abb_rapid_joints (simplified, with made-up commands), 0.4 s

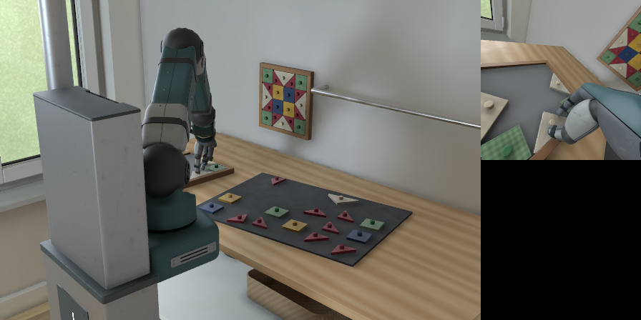R joints -44 47 90 9 22, 509 472 39, -17 15 -97, 89 45 -8, 13, tips 15 27 124, 15 67 125, 6 44 74. Torso joints 572. Base. Camera -555 -965 710, 61 71 -34, 76 -65 0
MoveAbsJ [-44.1,46.6,90.3,9.2,21.9], v10, fine, tool0;
g_MoveTo 13.5;
Set_thumb [14.9,26.8,124.1];
Set_index [15.1,66.8,125.5];
Set_middle [6.2,43.9,73.5];
Set_torso [572.4];
Set_base [0.0,0.0,0.0];

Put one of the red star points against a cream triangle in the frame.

MoveAbsJ [-43.2,43.2,92.7,10.1,21.8], v60, fine, tool0;
Set_thumb [14.7,27.0,124.1];
Set_index [15.0,66.6,125.4];
Set_middle [5.7,43.9,74.2];
